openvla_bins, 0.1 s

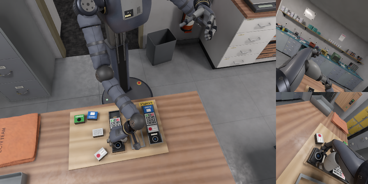R -104 270 963, -1 56 83, -99 14 -10, 34, tips 16 21 125, 24 70 126, 6 70 125, -10 40 66, -22 39 60. L 219 -248 709, -68 70 -20, -66 -47 58, 96, tips 15 12 123, 21 -106 124, 4 -106 125, -13 -107 122, -28 -104 102. Camera 1011, 1 -54 -84

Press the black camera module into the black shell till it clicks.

127 127 126 128 128 128 123 128 131 128 128 128 128 128 128 128 128 128 128 128 128 128 128 128 128 128 128 128 255 128 128 128 128 128 128 128 128 128 128 128 128 128 128 128
